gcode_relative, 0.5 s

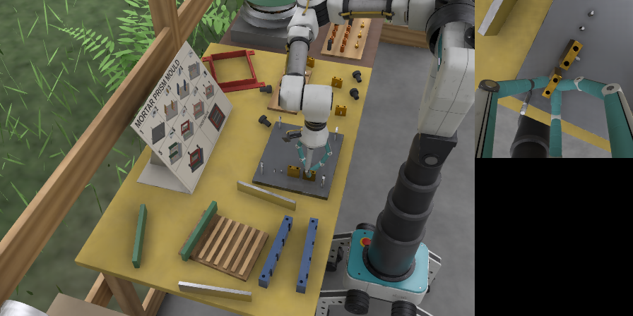R 326 75 53, 0 -1 -100, -5 -100 1, 6, tips 0 -13 199, 4 6 197, -4 6 197. Base. Camera 227 1022 1166, 22 -63 -74, -96 -28 -4

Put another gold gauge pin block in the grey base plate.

G91 G1 X0.0 Y0.0 Z0.0 A0.0 B0.0 C0.0 S13.6
M100 (thumb) 0.0 -14.3 2.4
M100 (index) 11.4 8.6 2.8
M100 (middle) -11.6 9.5 2.9
